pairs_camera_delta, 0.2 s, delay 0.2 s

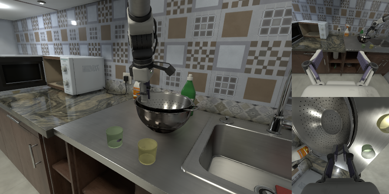R 0 0 563, 7 81 58, -32 56 -76, 15. L -768 -100 216, 58 -15 80, 81 15 -56, 96. Camera 327, 3 -96 -29

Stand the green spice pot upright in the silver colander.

R: position x=-43 y=-12 z=-31 rotation rx=-1.8 ry=-4.2 rz=-6.1 grip=+14 | L: position x=-1 y=+0 z=-1 rotation rx=+0.1 ry=+0.0 rz=+0.0
